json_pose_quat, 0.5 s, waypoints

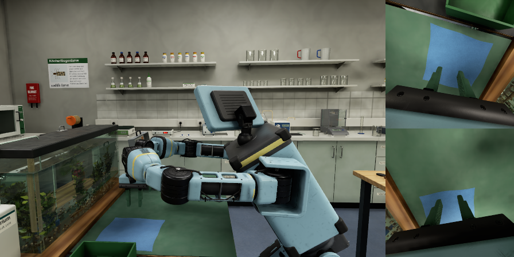R 608 -84 145, 1 1 -100, -100 0 -1, 37. L 610 94 147, 1 -1 -100, 100 0 1, 37. Base. Camera 309 1074 579, 5 -99 -12, -100 -5 -1
{"right": {"position": [0.608, -0.084, 0.145], "rotation": [0.007, -0.706, 0.708, 0.002], "gripper": 0.037}, "left": {"position": [0.610, 0.094, 0.147], "rotation": [0.006, 0.709, 0.706, 0.002], "gripper": 0.037}, "base": [0.000, 0.000, 0.000]}

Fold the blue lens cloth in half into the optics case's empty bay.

{"right": {"position": [0.607, -0.084, 0.145]}, "base": [0.000, 0.009, 0.000]}
